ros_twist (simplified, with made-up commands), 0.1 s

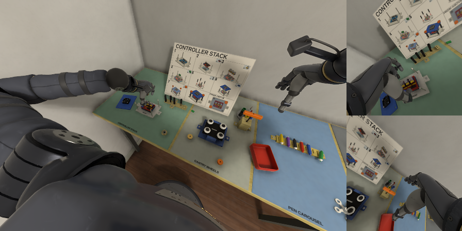R 523 -158 1093, 0 0 -100, 100 0 0, 96, tips 15 -12 123, 21 106 124, 4 106 125, -13 107 122, -28 104 102. L 441 341 929, 5 -2 -100, -100 -6 -5, 38, tips 15 -10 118, 15 -82 115, 6 -44 74, -10 -40 66, -21 -39 59. Head 27 53. Camera 115 33 1360, 53 27 -80, 45 -89 0

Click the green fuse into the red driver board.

right_twist: {linear: {x: 0.000, y: 0.000, z: 0.000}, angular: {x: 0.00, y: 0.00, z: 0.00}}
right_gripper: {position: 0.096}
right_thumb: {thumb_x: 0.000, thumb_y: 0.000, thumb_z: 0.000}
right_index: {index_x: 0.000, index_y: 0.000, index_z: 0.000}
right_middle: {middle_x: 0.000, middle_y: 0.000, middle_z: 0.000}
right_ring: {ring_x: 0.000, ring_y: 0.000, ring_z: 0.000}
right_little: {little_x: 0.000, little_y: 0.000, little_z: 0.000}
left_twist: {linear: {x: 0.093, y: -0.173, z: -0.010}, angular: {x: -0.32, y: -0.07, z: 0.84}}
left_gripper: {position: 0.025}
left_thumb: {thumb_x: 0.004, thumb_y: -0.050, thumb_z: -0.001}
left_index: {index_x: 0.003, index_y: 0.045, index_z: -0.003}
left_middle: {middle_x: 0.000, middle_y: 0.000, middle_z: 0.000}
left_ring: {ring_x: 0.000, ring_y: 0.000, ring_z: 0.000}
left_little: {little_x: 0.000, little_y: 0.000, little_z: 0.000}
head: {pan: 0.00, tilt: 0.00}
